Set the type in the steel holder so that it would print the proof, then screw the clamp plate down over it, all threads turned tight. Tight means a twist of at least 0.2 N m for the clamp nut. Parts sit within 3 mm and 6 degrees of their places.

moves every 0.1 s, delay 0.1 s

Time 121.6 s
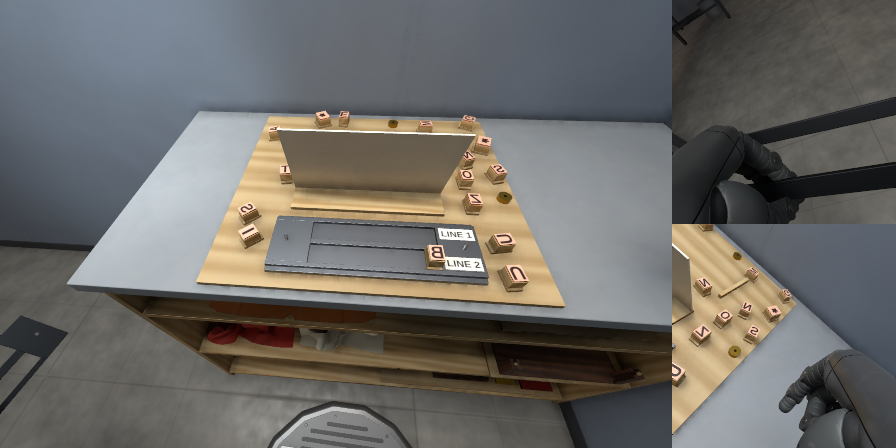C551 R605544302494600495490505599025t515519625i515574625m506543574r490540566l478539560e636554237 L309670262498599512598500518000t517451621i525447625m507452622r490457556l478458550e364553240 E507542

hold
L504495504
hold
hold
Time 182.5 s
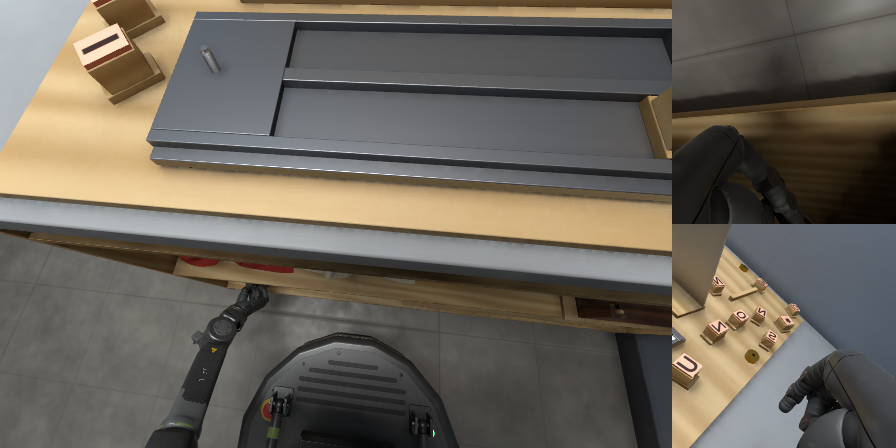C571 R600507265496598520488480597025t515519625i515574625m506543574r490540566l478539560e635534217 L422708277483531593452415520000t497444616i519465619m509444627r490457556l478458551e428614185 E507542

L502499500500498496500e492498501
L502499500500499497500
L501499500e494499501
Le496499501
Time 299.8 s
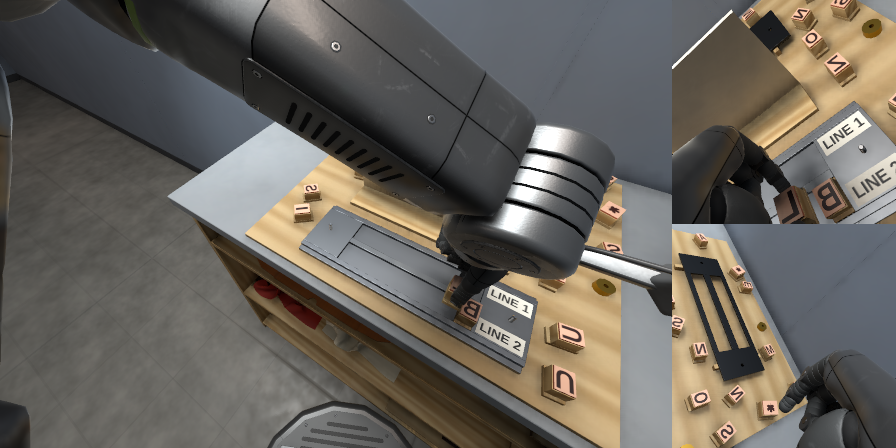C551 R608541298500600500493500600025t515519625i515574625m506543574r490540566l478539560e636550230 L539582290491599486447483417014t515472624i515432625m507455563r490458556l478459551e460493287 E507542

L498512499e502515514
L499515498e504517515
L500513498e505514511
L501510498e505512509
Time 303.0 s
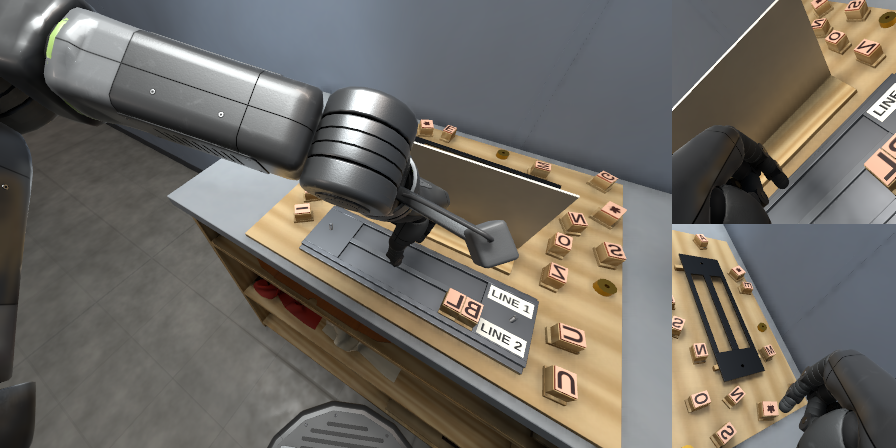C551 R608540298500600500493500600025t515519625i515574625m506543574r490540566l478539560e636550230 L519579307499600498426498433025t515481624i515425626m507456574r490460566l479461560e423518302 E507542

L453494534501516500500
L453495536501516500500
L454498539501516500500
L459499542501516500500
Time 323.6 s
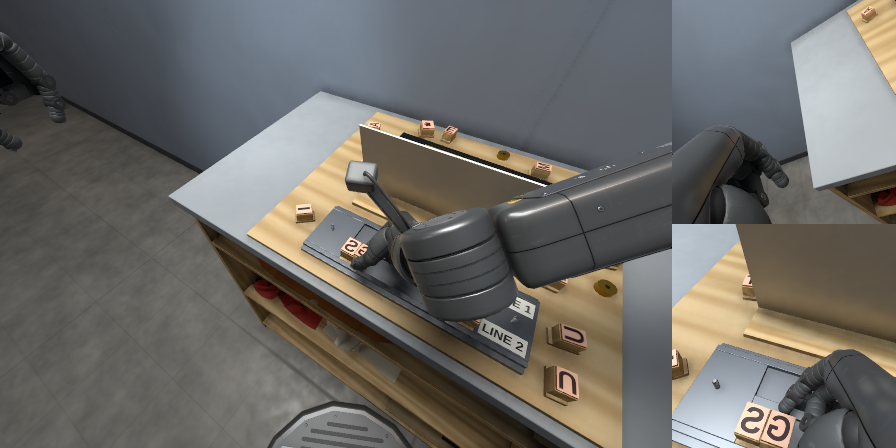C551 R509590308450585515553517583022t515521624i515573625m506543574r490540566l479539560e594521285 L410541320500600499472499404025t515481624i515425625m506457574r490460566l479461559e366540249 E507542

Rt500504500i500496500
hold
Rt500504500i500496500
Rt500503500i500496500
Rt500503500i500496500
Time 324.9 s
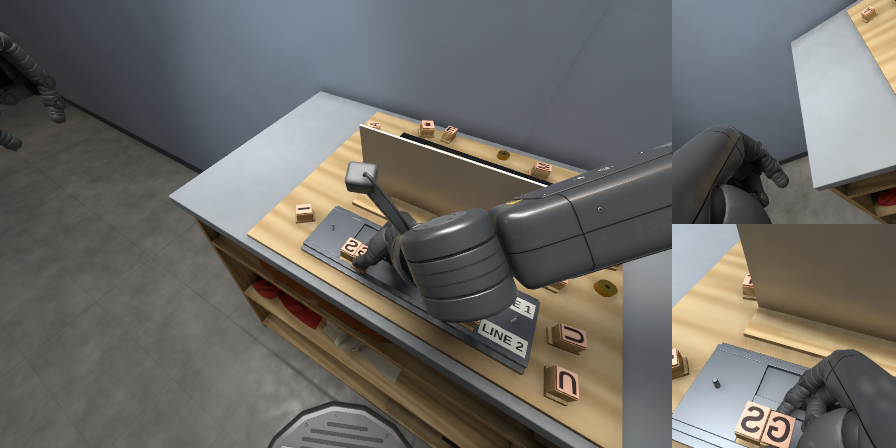C551 R509591308450585515553517583013t515527624i515567625m507543568r490540561l479540555e594521285 L410541320500600499472499404025t515481624i515425625m506457574r490460566l479461559e366540249 E507542

R502497502
R502498503m500500497r500501497l500501498
R502499503
R502500502
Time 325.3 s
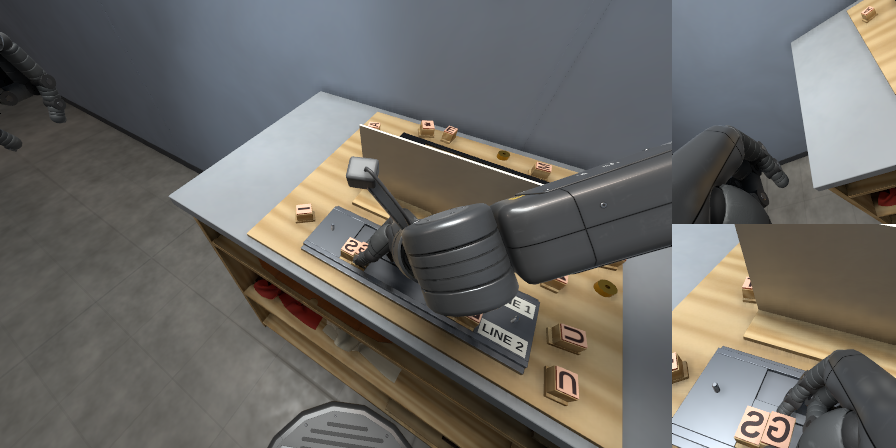C551 R510590309450585515553517583014t515527624i515567625m507543564r490541557l479541552e594521285 L410541320500600499472499404025t515481624i515425625m506457574r490460566l479461559e366540249 E507542

Rm500501498r500501499l500501498
R501500500501500499500
R500501499503500498500
R499501498505500497500m500501500r499501499
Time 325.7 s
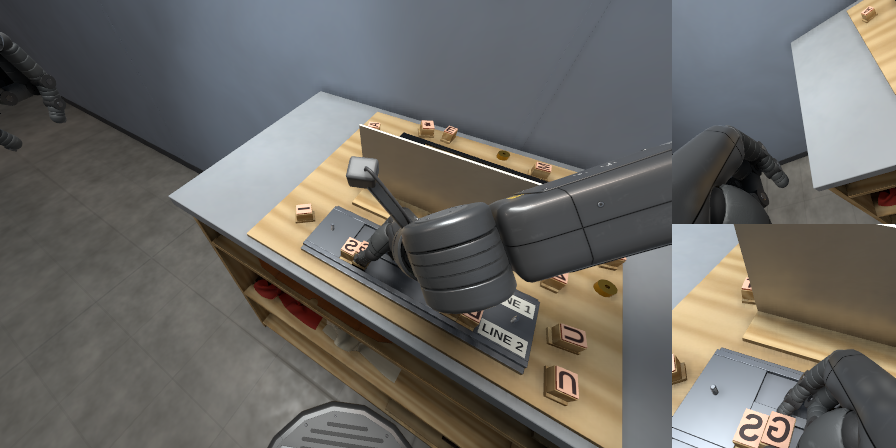C551 R510590310451586516553515583014t515527624i515567625m507544563r490542556l478542551e594521285 L410541320500600499472499404025t515481624i515425625m506457574r490460566l479461559e365540249 E507542

R499501497506500497500e487495505
R499501496505500497500t501505499i501495499r500501500
R499500496505500497500t500501500i500499500m500499500r501499501
R500499496504500497500t500499500i500501500
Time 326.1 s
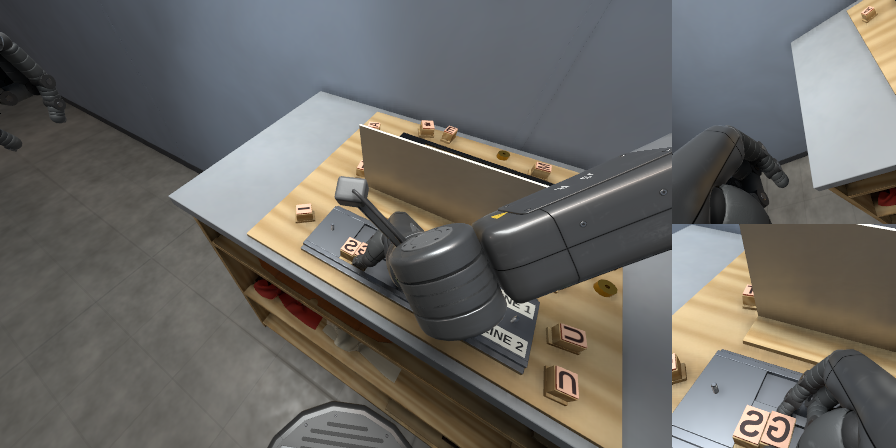C551 R510591309455586522554507584015t515527624i515568625m507545563r490543556l478542551e590520286 L410541320500600499472499404025t515481624i515425625m506457574r490460566l479461559e366540249 E507542

Rt500498500i500501500
Rt500498500i500501500
Rt500497500i500502500
Ri500502500
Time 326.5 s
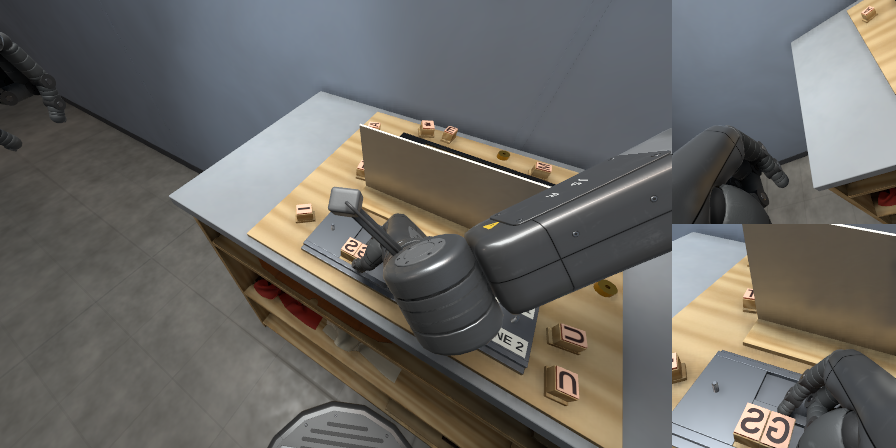C551 R509591308457587524554503584018t515525624i515570625m507544563r491541557l478542551e587519287 L410541320500600499472499404025t515481624i515425625m506457574r490460566l479461559e366540249 E507542

Rt500498500m500500501r500500501l500500501
R500498500t500498500i500502500m500499506r500498503l501498503
R500491499m500499508r499499506l500498505
R501481499t500497501i500502500m500499507r499500504l500499503
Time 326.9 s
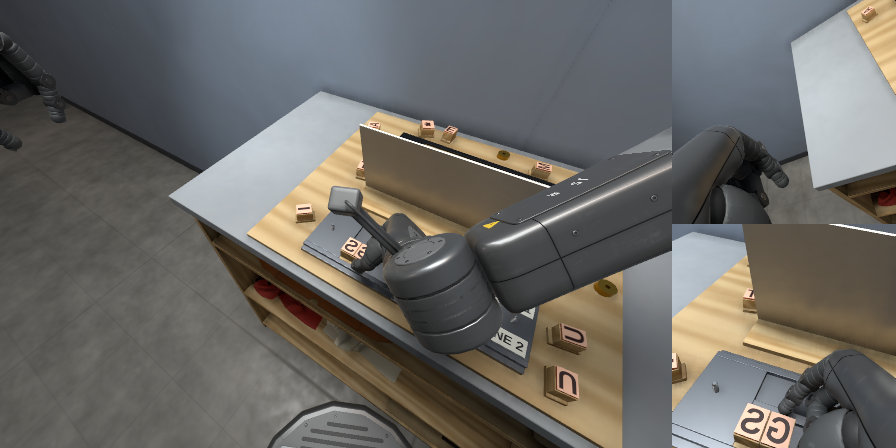C551 R509591308457587524554504584021t515522624i515572625m507543566r491540559l479540553e587519287 L410541320500600499472499404025t515481624i515425625m506457574r490460566l479461559e366540249 E507542

R507468498499498498500i500502500m500500505r500499503l500499505e513479482
R513458497498497497500m500501503r500500502e521473472
R520451496498496495500m500501502r500500502l501500503
R527450497497495494500r500500502l501500502
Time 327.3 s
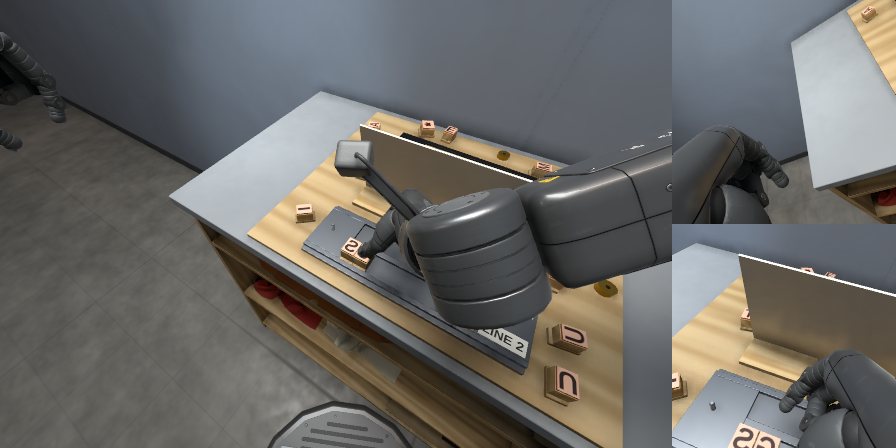C551 R514574307460589521551503586025t515519625i515575625m507544573r490540564l479539558e596509277 L410541320500600499472499404025t515481624i515425625m506457574r490460566l479461559e366540249 E507542

R532451500497495494500r500500502
R535454504497495495500m500500501
R539458508497495494500
R542462511497495494500e528506469
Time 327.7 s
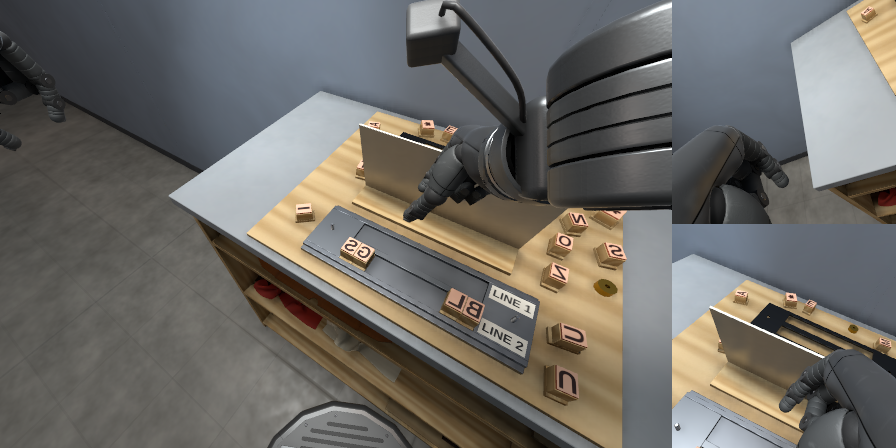C551 R526557308465592515546503589025t515519625i515575625m507544574r490540565l479539560e607507265 L410541320500600500472500404025t515481624i515425625m506457574r490460566l479461559e365540249 E507542

R546469514498495494500e527510471
R549477516498494493500e524514476
R553487517498495493500e522519480
R554496517498495493500e520520482
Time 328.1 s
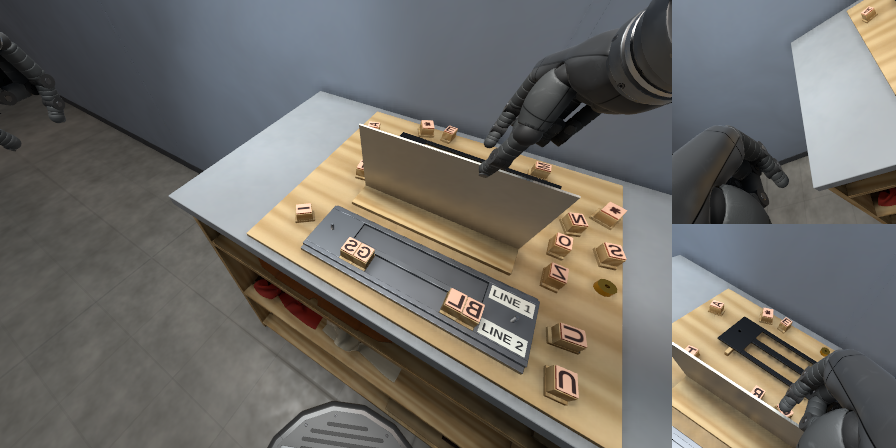C551 R545546314472596510539502592025t515519625i515575625m507544574r490540566l479539560e618511253 L410541320500600500472500404025t515481624i515425625m506457574r490460566l479461559e365541249 E507542

R554506516498495494500e519522482
R553513515498495494500
R552520513499496493500
R550525511499496493500
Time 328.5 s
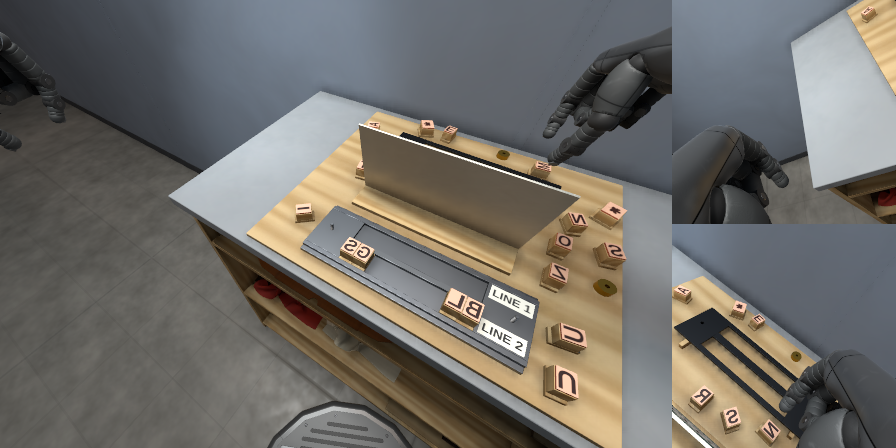C551 R567549321480598505533502594025t515519625i515575625m507544574r490540566l479539560e627520246 L410541320500600499472499404025t515481624i515425625m506457574r490460566l479461559e365540249 E507542

R547529509499495493500
R546532507499495493500
R544534505499496493500
R542536504499496494500e508517482
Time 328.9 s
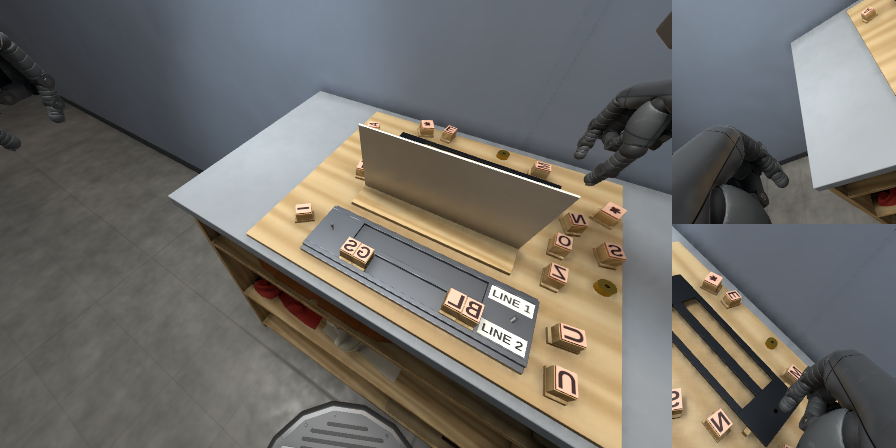C551 R587562325489599502527501596025t515519625i515575625m507544574r490540566l479539560e632531240 L410541320500600500472500404025t515481624i515425625m506457574r490460566l479461559e365540249 E507542

R539537502499496494500e507517483
R536536501499496494500e506517485
R527532500499497495500e504514490
R518523500500498496500
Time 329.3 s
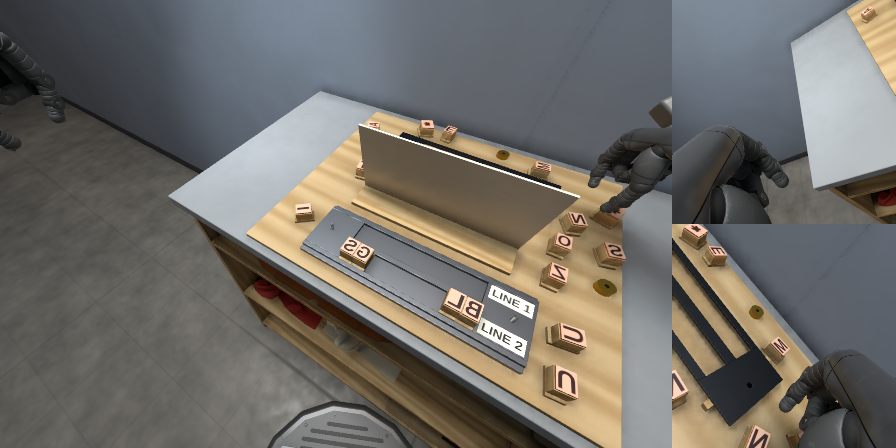C551 R604579326498600500521501598025t515519625i515575625m507544574r490540566l479539560e635540232 L410541320500600500472500404025t515481624i515425625m506457574r490460566l479461559e365540249 E507542

R509512499
hold
hold
hold
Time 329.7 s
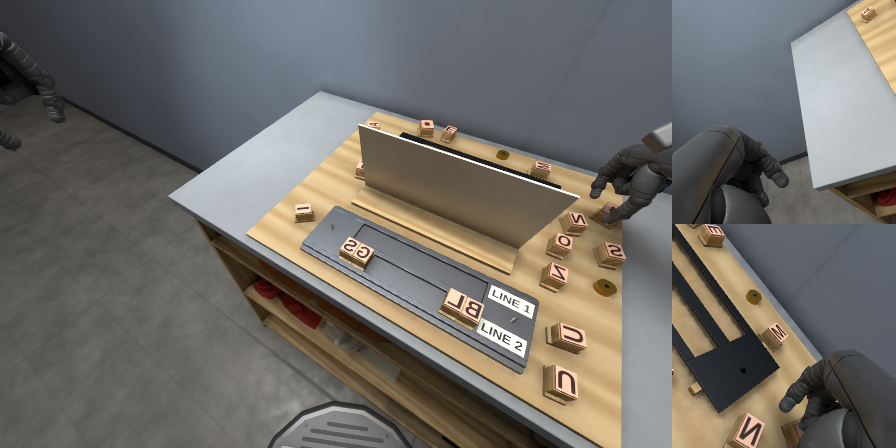C551 R606582326500600500520500598025t515519625i515575625m507544574r490540566l479539560e636541231 L410541320500600500472500404025t515481624i515425625m506457574r490460566l479461559e365540249 E507542

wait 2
R499499500
hold
R499499500
hold
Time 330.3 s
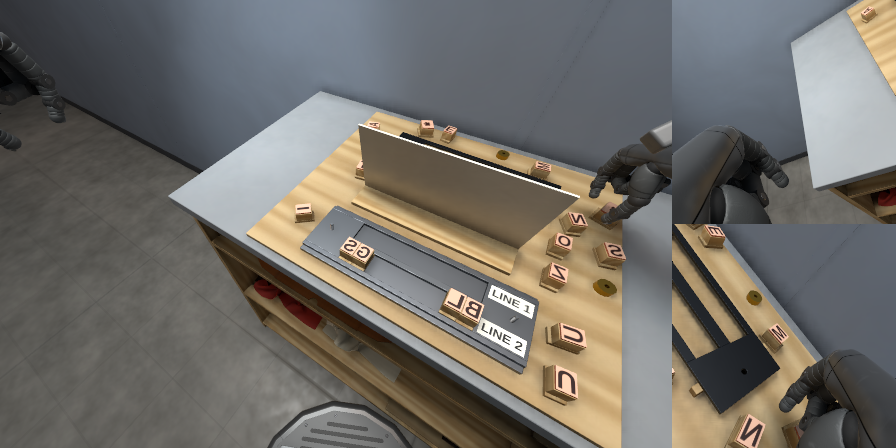C551 R606582326500600500520500598025t515519625i515575625m507544574r490540566l479539560e636541231 L410541320500600500472499404025t515481624i515425625m506457574r490460566l479461559e365540249 E507542

hold
hold
R498508501500499500500
R495516503
R495520503
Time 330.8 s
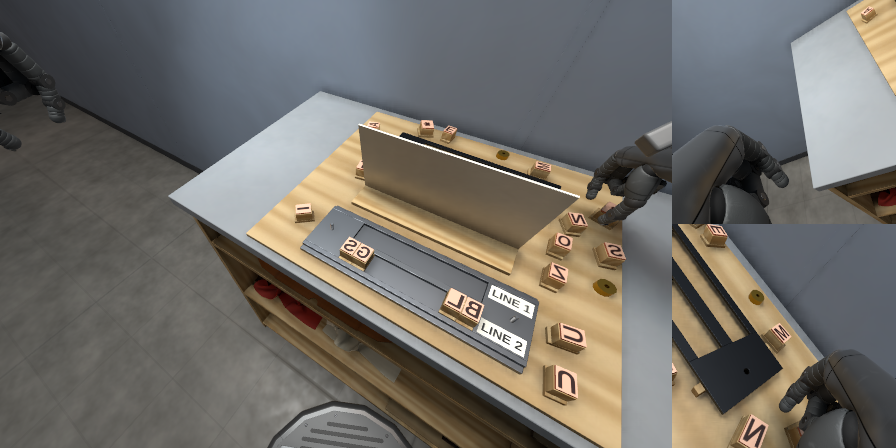C551 R605584327500600500519500598025t515519625i515575625m507544574r490540566l479539560e636541232 L410541320500600500472500404025t515481624i515425625m506457574r490460566l479461559e365540249 E507542

R496518502
R498515501
R500511500t500503500i500497500
R500507499t500505499
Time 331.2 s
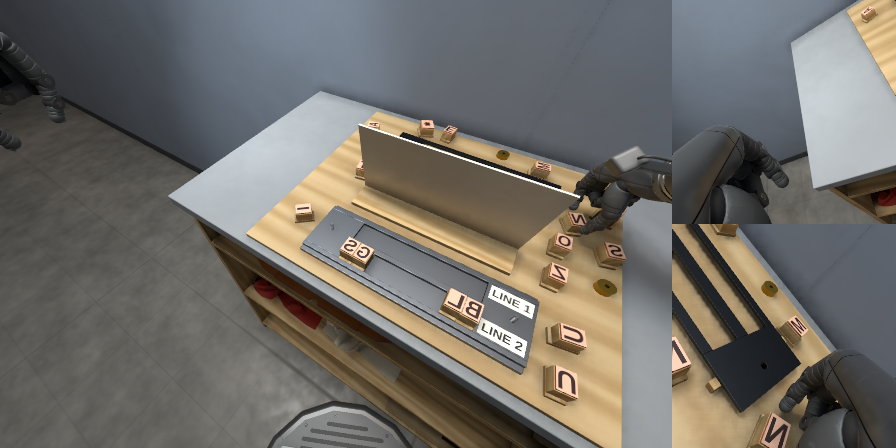C551 R604591328500600500519500598025t515519625i515575625m507544574r490540566l479539560e636543233 L410541320500600499472499404025t515481624i515425625m506457574r490460566l479461559e365540249 E507542

R500504499t501509498i501492499m500500497r500501498l500500498
Rt500502500i500499500m499500500r500500501l500500499
Rt500498500r500500501l500500501
Rt500498500i499500500l500500501
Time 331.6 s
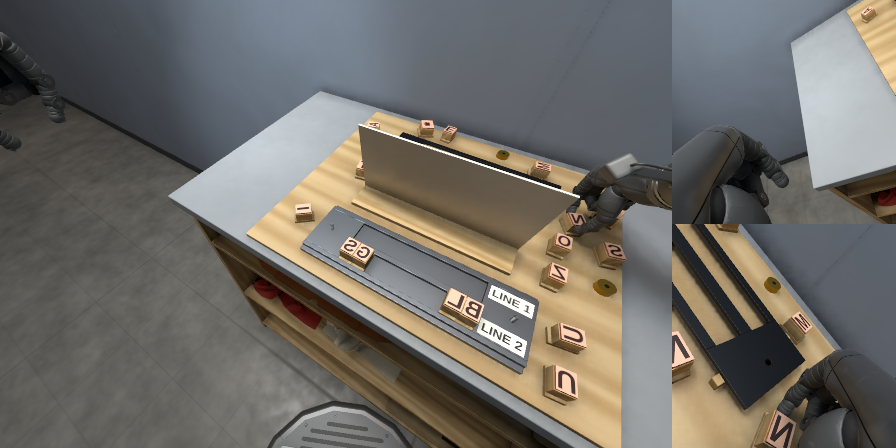C551 R604593328500600500519500598019t515524624i515571625m506543574r490540566l479539560e636543233 L410541320500600500472500404025t515481624i515425625m506457574r490460566l479461559e365540249 E507542

Rt500504499i500494499m500500499r500500499l500500499
Rt500501500i500498500m501500500r499500500l501500500
Rt500503501i500496501m500500501l500500501
Rt500501500i500498500m500500501l500500501
Rt501506499i501493498m500500498r500500498l500500498
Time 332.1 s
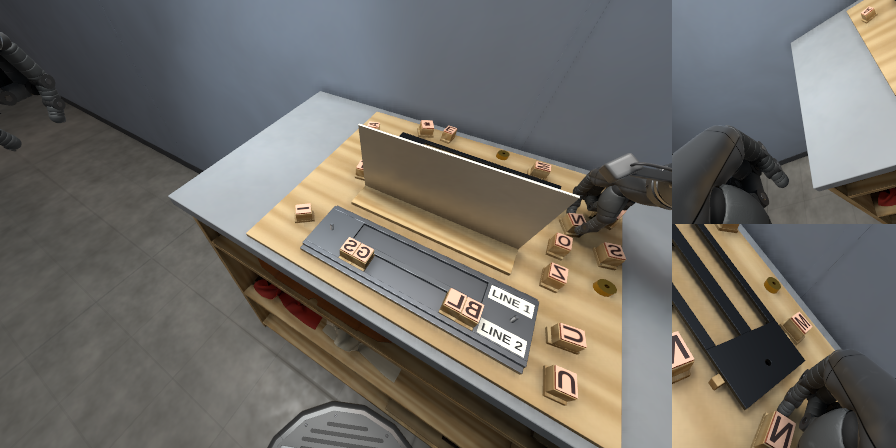C551 R604593328500600500519500598016t515525624i515569626m506543574r490540566l479539560e636543233 L410541320500600500472499404025t515481624i515425625m506457574r490460566l479461559e365540249 E507542

Rt501510498i502490497m500500497r501500497
Rt501510498i501491498m500500497l501500497
Rt501511498i501491498m500500497r500500497l501501497
Ri501490498m500500497r500500497
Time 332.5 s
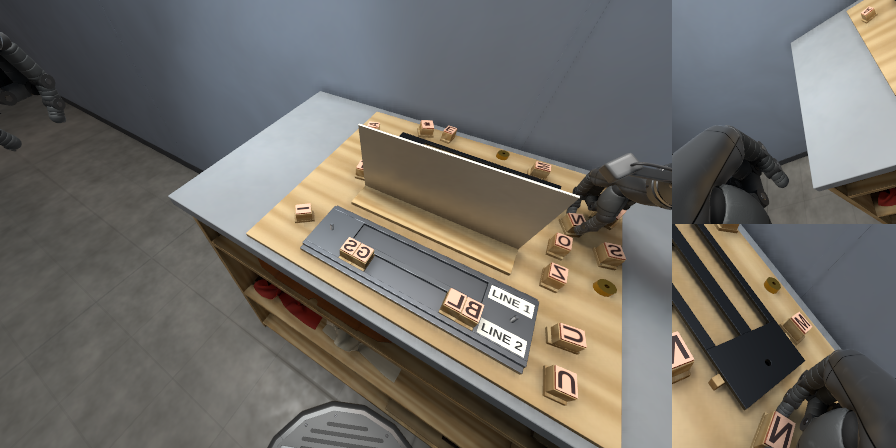C551 R604593328500600500519500598014t515526624i516567625m506543571r490540563l479539557e636543233 L410541320500600500472499404025t515481624i515425625m506457574r490460566l479461559e365540249 E507542

Rt501511497m500500497r500500497l501501498
R500498500i501489497m500500497r500500497l500500498
R500495500
R500487500m500500497r500501497l500500498
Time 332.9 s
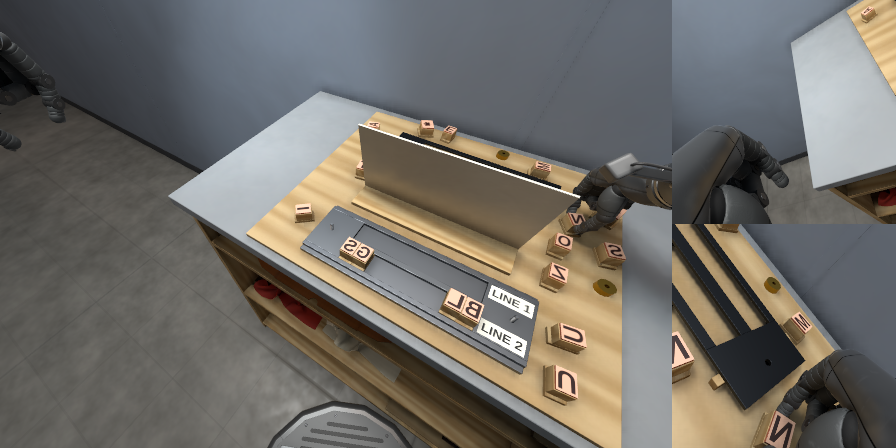C551 R604593328500600500519500598013t515527624i516567625m506543567r490540560l479540554e636543233 L410541320500600500472499404025t515481624i515425625m506457574r490460566l479461559e365540249 E507542

R500479498
R495471495
R490466489499502500500m500501498r499501499l500501499
R481465479498503501500e499490496
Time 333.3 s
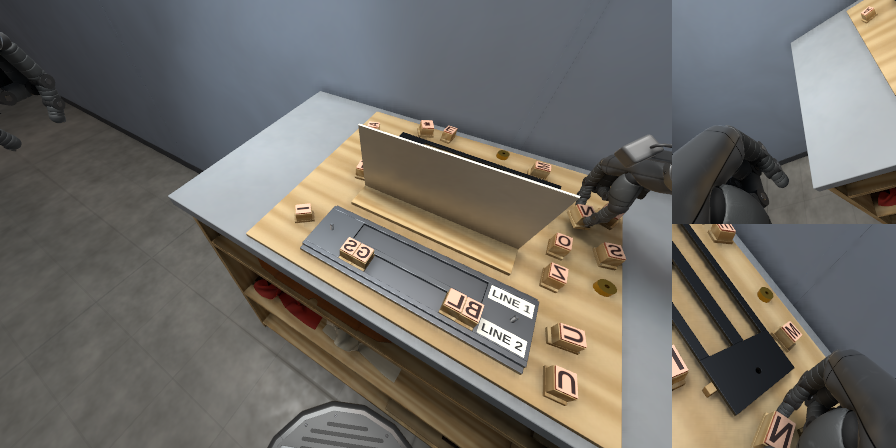C551 R603585327500600500519500598014t515527624i515567625m506543565r491541557l479540552e636542233 L410541320500600499472499404025t515481624i515425625m506457574r490460566l479461559e365540249 E507542

R474466469498504501500e500489492
R472467463498505501500m500501499r500501499l500501499
R472468460498505501500
R472470459497505502500
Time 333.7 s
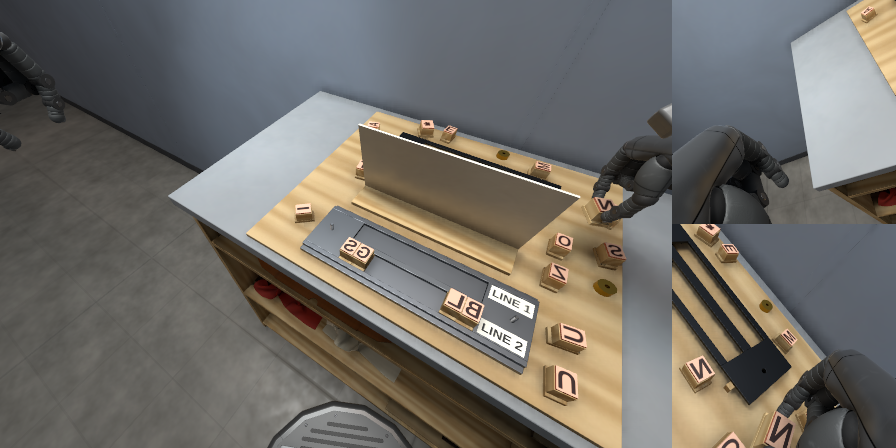C551 R594572316499600498525502597014t515527624i515567625m506545563r490542556l478541551e636538230 L410541320500600500472499404025t515481624i515425625m506457574r490460566l479461559e365540249 E507542

R471472459497505502500
R468475460497505501500
R463478462497505501500
R456484468497505501500e489467516
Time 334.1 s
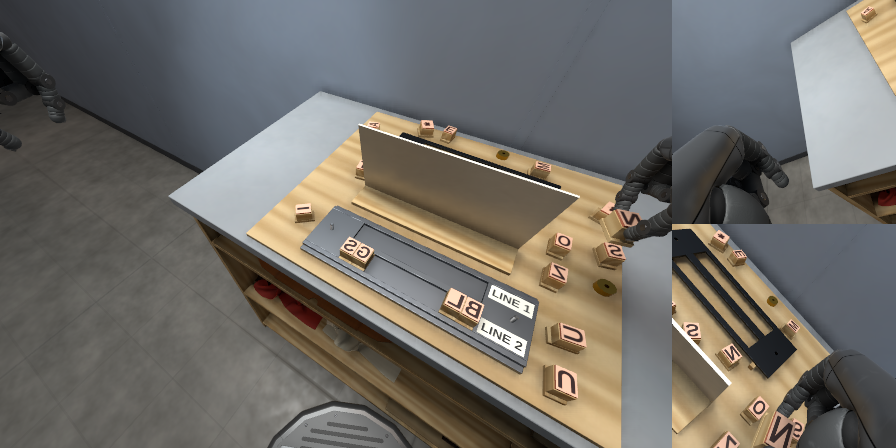C551 R582560299497600496532505595015t515527624i515567625m506545562r490542556l478542551e635534230 L410541320500600499472499404025t515481624i515425625m506457574r490460566l479461559e365540249 E507542

R451491476497505501500e482459524
R447500487497505501500e475456534
R444508496497505501500e467456544
R445514505497505502500e460460547
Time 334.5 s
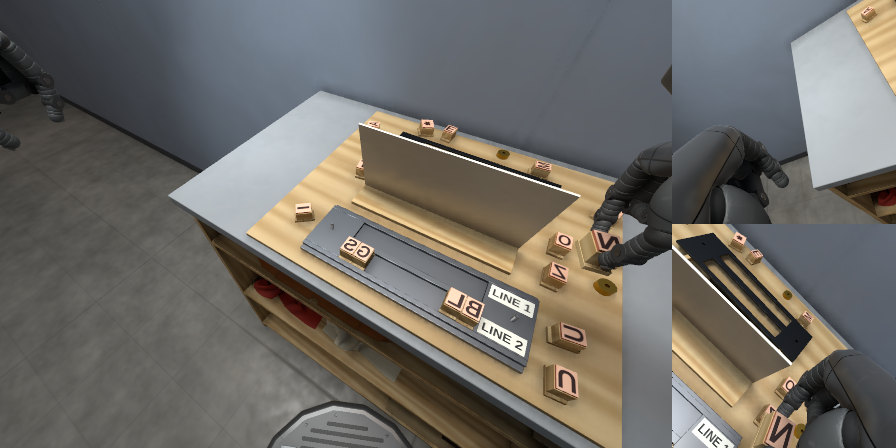C551 R563556288496600493538508592015t515527624i515567625m506545562r490542556l478542551e628518239 L410541319500600500472500404025t515481624i515425625m506457574r490460566l479461559e365540249 E507542

R447517512497505502500
R450520517497505502500
R452522519498505501500
R454524521498505501500
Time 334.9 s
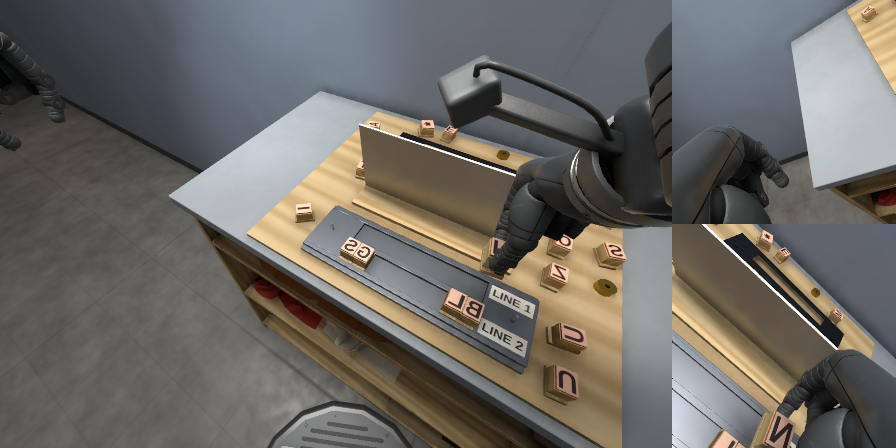C551 R541563292494599489545512589015t515527624i515567625m506545562r490542556l478542551e610504259 L410541320500600499472499404025t515481624i515425625m506457574r490460566l479461559e365540249 E507542

R455525523498504501500
R460526523499504501500e454503535
R464526522499504502500e458506529
R476523515499503501500
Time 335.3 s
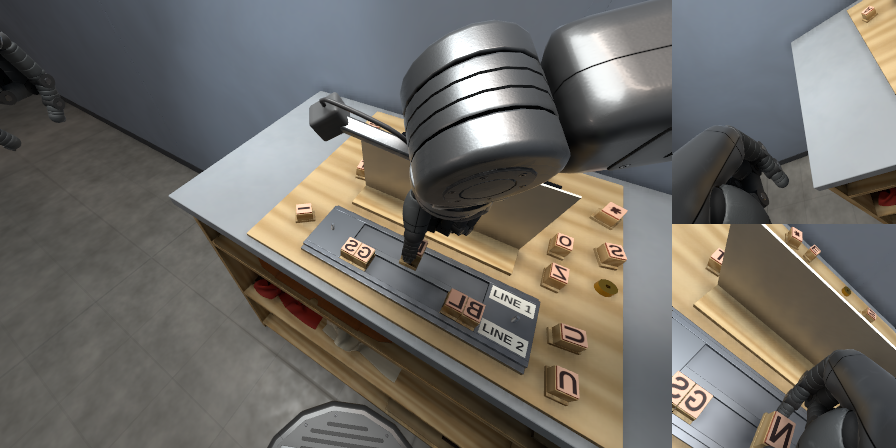C551 R520575302493599486551515585015t515527624i515567625m506545562r490542556l478542551e585504279 L410541319500600499472499404025t515481624i515425625m506457574r490460566l479461559e366540249 E507542

R487519508500502501500
R496511502
hold
hold
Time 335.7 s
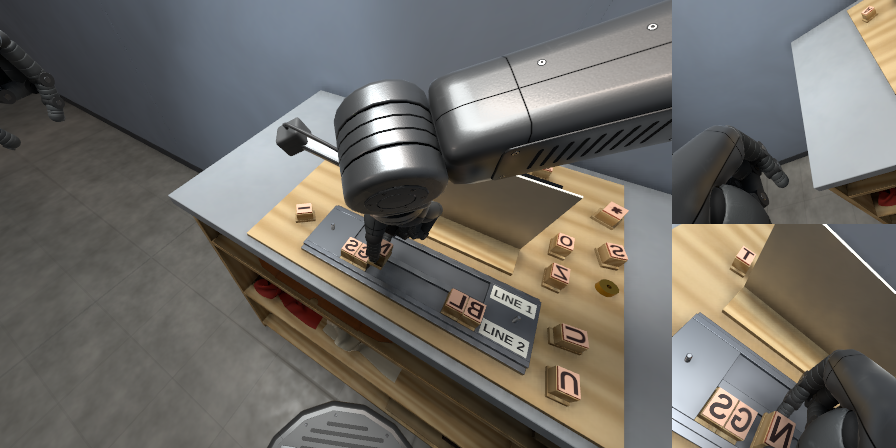C551 R514582305491599486553516583015t515527624i515567625m506545562r490542556l478542551e580506283 L411541319500600499472499404025t515481624i515425625m506457574r490460566l479461559e366540248 E507542

hold
hold
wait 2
R502499499
hold
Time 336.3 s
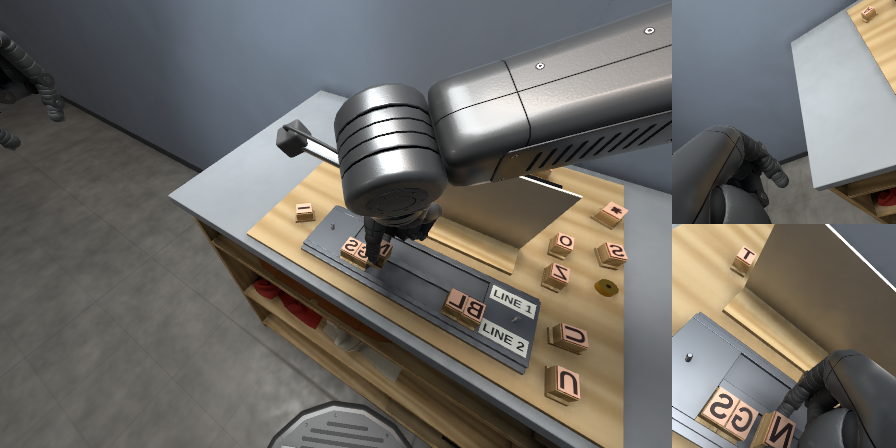C551 R514582305491599486553516583015t515527624i515567625m506545562r490542556l478542551e580506283 L410541319500600499472499404025t515481624i515425625m506457574r490460566l479461559e366540249 E507542

R502499499
hold
Rt500511498r500501500
hold
R501502499
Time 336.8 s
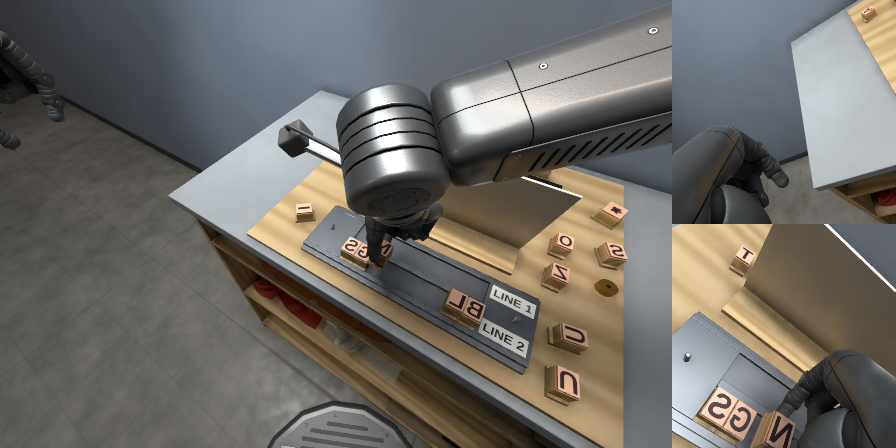C551 R515582305491599486553516583015t515527624i515567625m506545562r490542556l478542551e581506283 L410541319500600499472499404025t515481624i515425625m506457574r490460566l479461559e366540249 E507542

R501508500
R501513500
R500514500
R500512500
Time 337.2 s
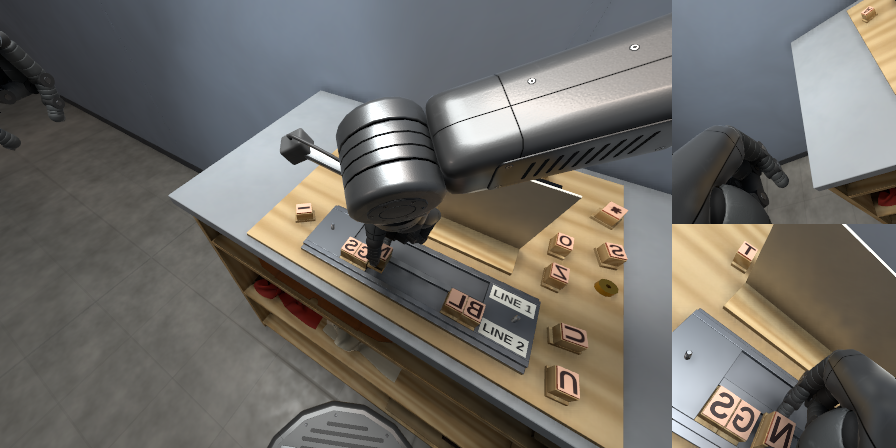C551 R515585305491599486553516583015t515526624i515567625m506545562r490543556l478542551e580508284 L410541319500600499472499404025t515481624i515425625m506457574r490460566l479461559e366540249 E507542

R499509501
R499505501
R499501501
R500500501
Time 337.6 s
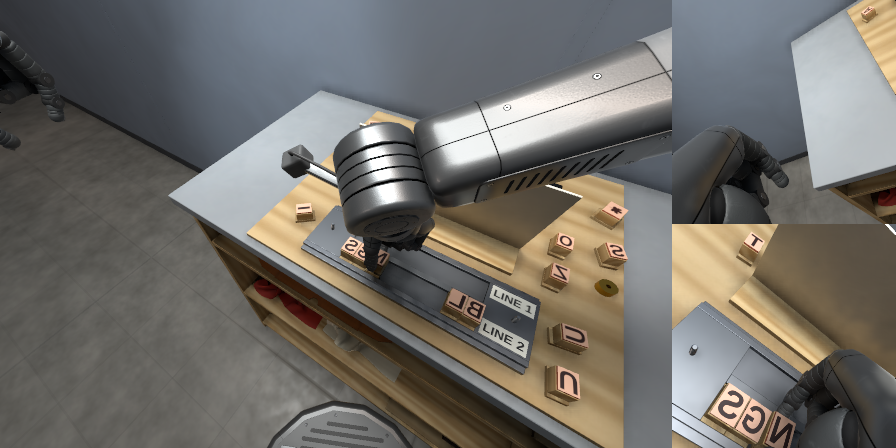C551 R514589306491599486553516583015t515526624i515567625m506545562r490543556l478542551e579510286 L410541319500600499472499404025t515481624i515425625m506457574r490460566l479461559e366540249 E507542

R502499502
R502499502
R502500501
R501500500501500499500
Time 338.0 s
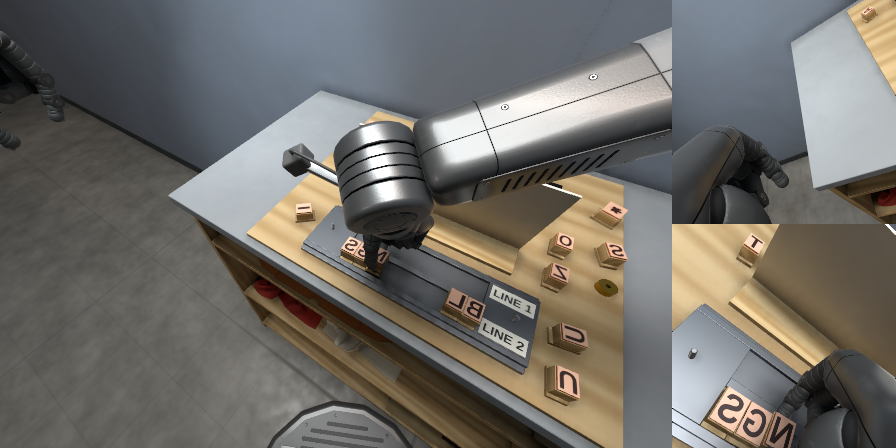C551 R514589307491599486553516583015t515526624i515566625m506545562r490543556l478542551e579510286 L410541319500600499472500404025t515481624i515425625m506457574r490460566l479461559e366540249 E507542

R501501499503500498500
R500501498505500497500t501512497i501491498
R499502497506500497500
R499501497505500497500t500506499i501495499
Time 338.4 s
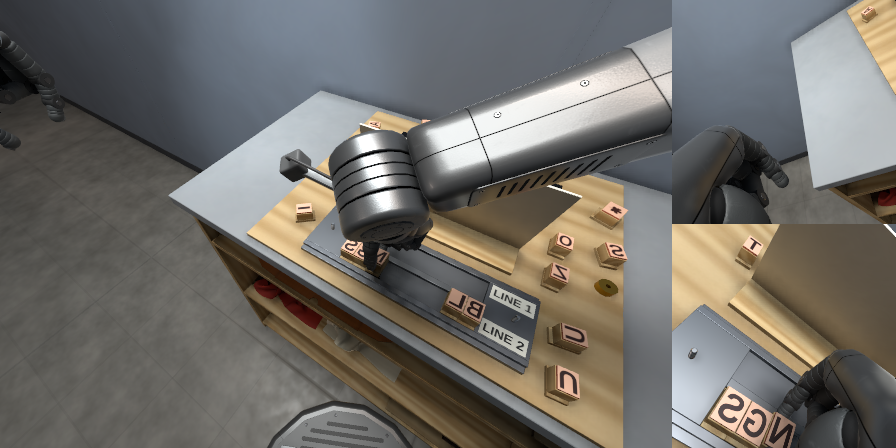C551 R514590307494599490553512584015t515526624i515566625m506545562r490543556l478542551e577510286 L410541319500600499472500404025t515481624i515425625m506457574r490460566l479461559e366540249 E507542

R499500496505500497500t500499500i500499500
R499499496504500497500i501500500
Rt500498500i500501500
Rt500498500i500502500
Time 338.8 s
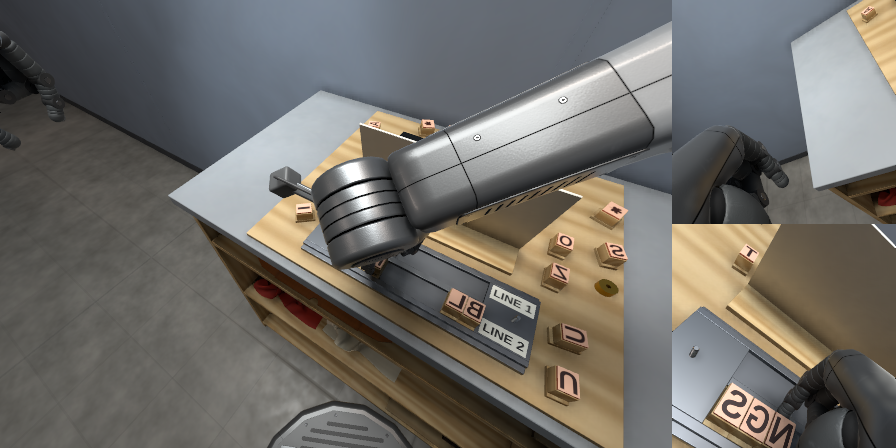C551 R514590306498600497554504584017t515525625i515568625m506545562r490543556l478542551e573508286 L410541319500600499472499404025t515481624i515425625m506457574r490460566l479461559e366540249 E507542

Rt500497500i500502500
Rt500496500i500503500
Rm500499502r500499501l500499501
Ri500502500m500499505r500499502
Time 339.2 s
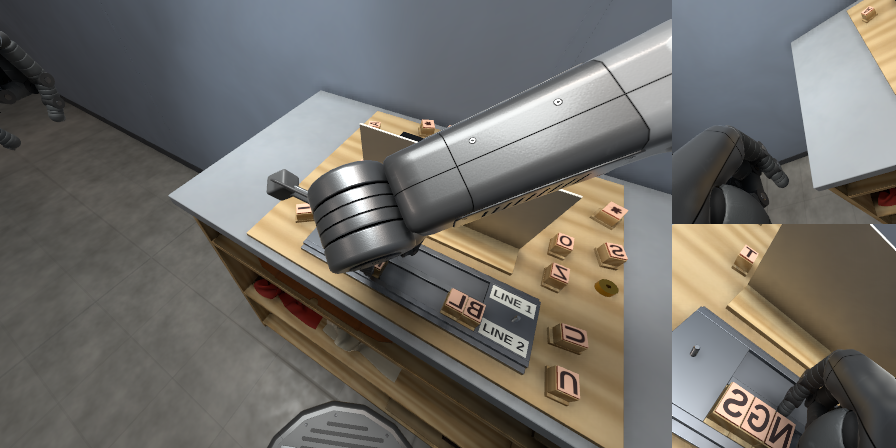C551 R514590306498600497554503584021t515522624i515570625m506545562r490543556l478542551e572508286 L411541319500600499472499404025t515481624i515425625m506457574r490460566l479461559e366540249 E507542

R501497499m500499506r500498506l501498505
R501489499i500501500m500500506r500499504l501499503
R505480497500502500500t500499500i500502500m500500506r500497504l501498504e505488491
R518474491500509500500i500502500m500500505r500498503l500499504e511484485
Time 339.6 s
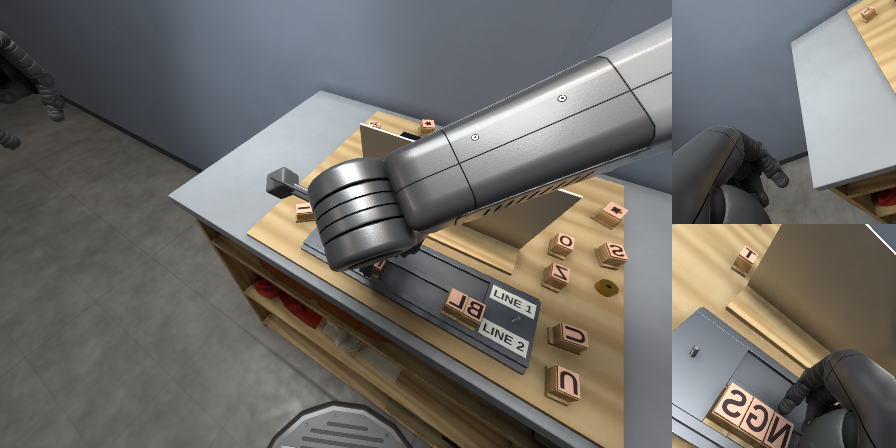C551 R514588305498600497554504584023t515520624i515573625m506544570r490541561l479540555e574506285 L411541319500600499472499404025t515481624i515425625m506457574r490460566l479461559e366540248 E507542

R532473484500516499500r500499503e520482480
R543475480500521499500l500500503e527484477
R549478479500523499500r500501501
R552481478500524499500r500501501
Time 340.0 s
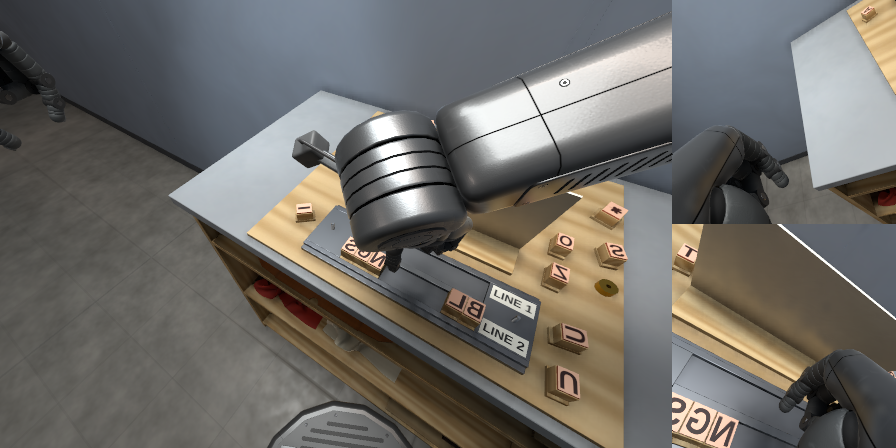C551 R525578301498600497569503572025t515519624i515575625m506544574r490539564l478539559e581500278 L411541319500600499472499404025t515481624i515425625m506457574r490460566l479461559e366540249 E507542

R553483479500524499500r500501501
R554484481500524499500
R555485483499524499500m500500501r500500501
R557488486499524499500e538506466
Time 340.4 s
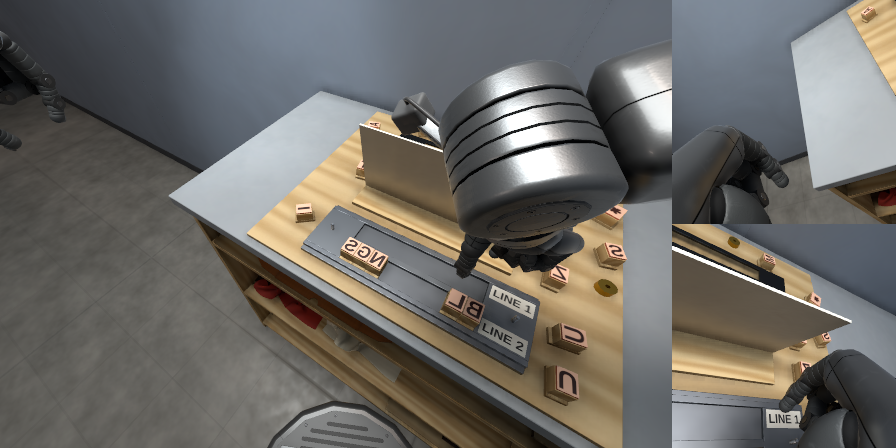C551 R549571292498600498591502541025t515519624i515575625m506544574r490540565l478539560e601499263 L410541320500600499472500404025t515481624i515425625m506457574r490460566l479461559e366540249 E507542

R558490490499524498500
R558493497500524498500
R557496504500524499500
R556500514500524499500
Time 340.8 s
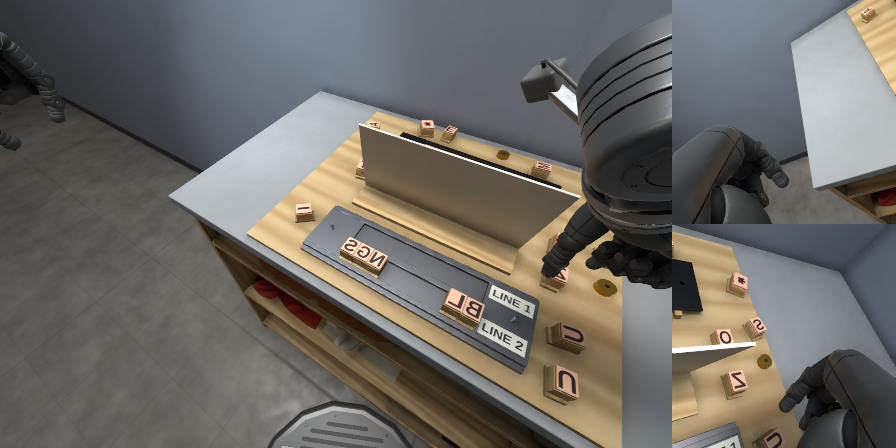C551 R569567289499600498599502513025t515519624i515575625m506544574r490540566l478539560e613503253 L410541320500600500472500404025t515481624i515425625m506457574r490460566l479461559e365540249 E507542

R554504523500524499500
R550507531500525498500e507513503
R546510536500525498500e500508511
R543511540500524498500
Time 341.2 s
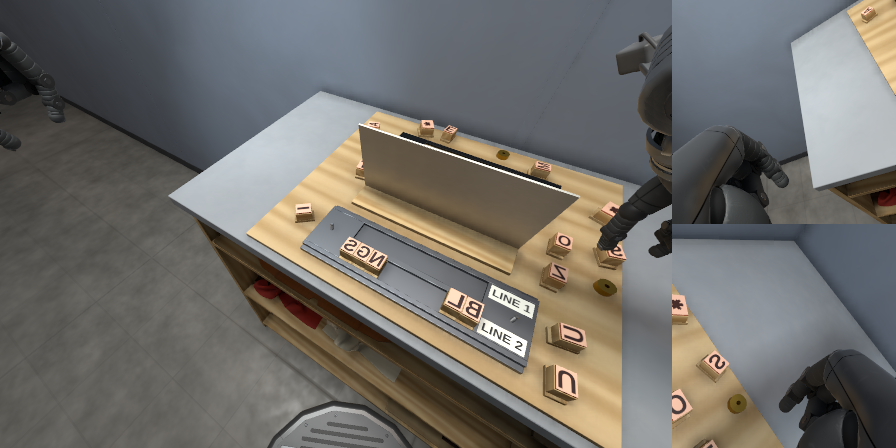C551 R590568298498600499598502479025t515519624i515575625m506544574r490540566l478539560e620511250 L410541320500600500472500404025t515481624i515425625m506457574r490460566l479461559e365541249 E507542

R541513541501524498500
R539514542501524499500
R538515543501524499500
R536516542501523499500
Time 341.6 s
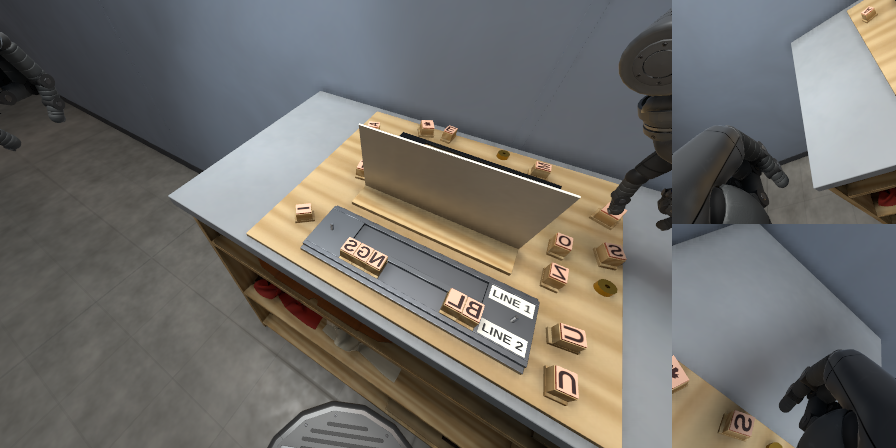C551 R608574317498600499582501443025t515519624i515575625m506544574r490540566l478539560e616516262 L410541320500600500472500404025t515481624i515425625m506457574r490460566l479461559e365540249 E507542

R533516537501521498500e479514535
R526516528501517498500
R517513518501512499500
R509508508501506499500
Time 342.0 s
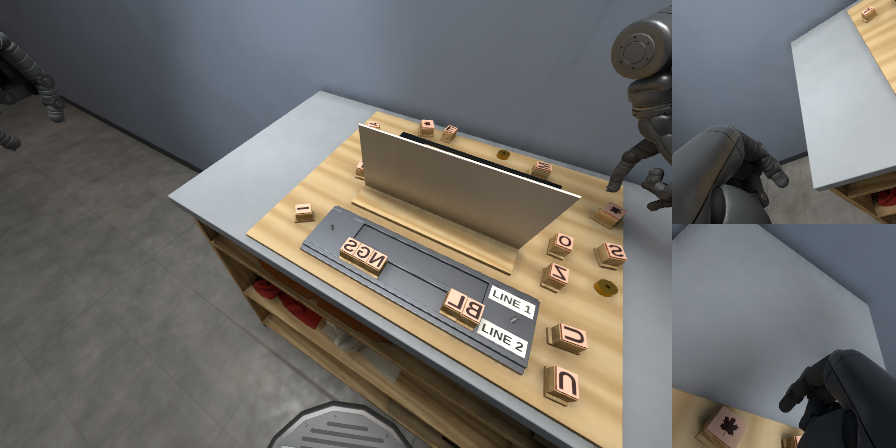C551 R619580329499600499566500424025t515519624i515575625m506544574r490540566l478539560e609521272 L410541319500600499472499404025t515481624i515425625m506457574r490460566l479461559e365540248 E507542

R503502502
hold
hold
R501501500500501500500
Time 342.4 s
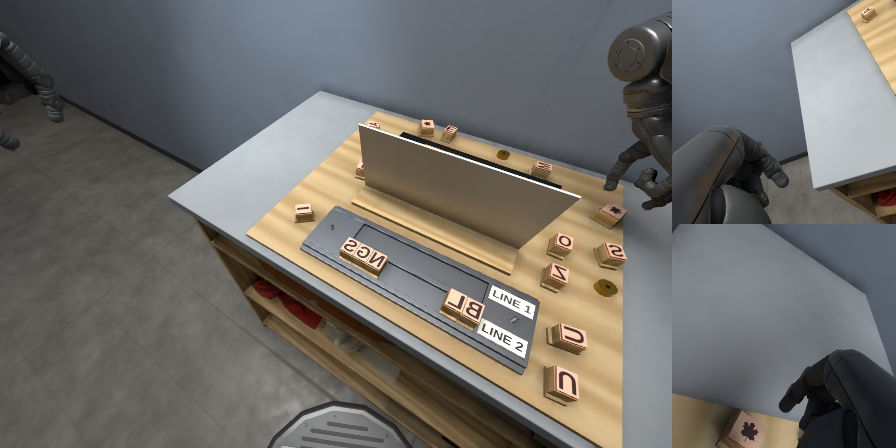C551 R621582332500600500561500421025t515519624i515575625m506544574r490540566l478539560e608523275 L410541319500600500472500404025t515481624i515425625m506457574r490460566l479461559e365540248 E507542

R503508500500503500500
R505515500500505500500
R506518500500504500500
R505518500
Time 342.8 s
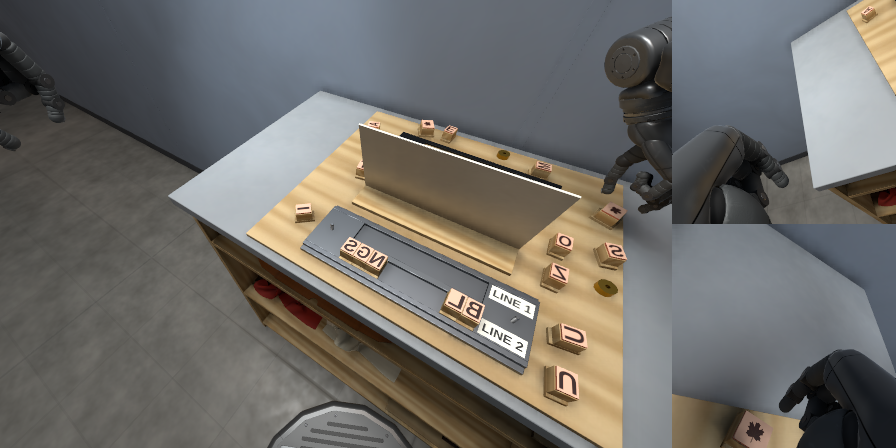C551 R622585332500600500558500419025t515519624i515575625m506544574r490540566l478539560e608525276 L410541319500600499472499404025t515481624i515425625m506457574r490460566l479461559e365540248 E507542

R503515499
R501511499t500503500i500497500
R500507499t500504500i500496500m500500499
R500503499t501508499i501492499m500500497r500500498l501501498
